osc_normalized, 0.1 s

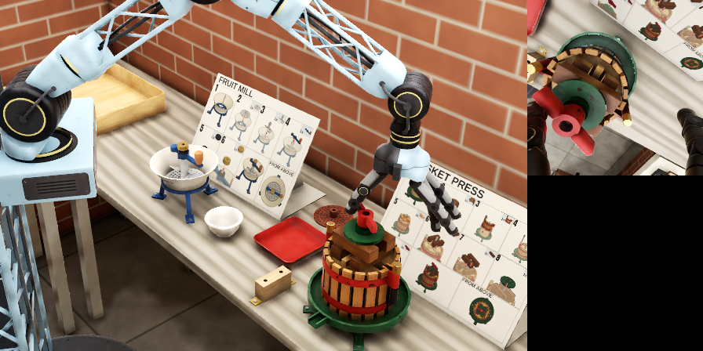R 803 -296 286, -3 -2 -100, 87 -49 -1, 152, tips 0 -95 175, 30 124 157, 0 90 178, -30 124 157. Base. Camera 279 -1556 1218, 16 83 -53, 98 -18 0

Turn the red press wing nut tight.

[0.083, -0.007, 0.000, 0.000, 0.000, 0.000, -1.00, 0.000, 0.000, 0.000, 0.000, 0.000, 0.000, 0.000, 0.000, 0.000, 0.000, 0.000, 0.000, 0.000, 0.000, 0.000]
